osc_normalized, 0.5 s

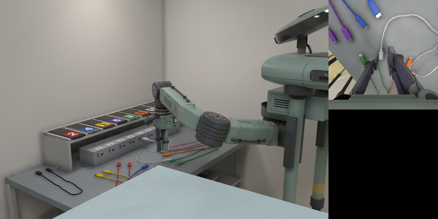R 615 231 61, 0 -1 -100, 96 -28 0, 20. Base. Camera -376 1259 570, 67 -70 -23, -73 -69 -2

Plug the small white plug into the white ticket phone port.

[-0.026, 0.004, -0.051, 0.001, -0.001, -0.094, 0.66, 0.000, 0.000, 0.000]
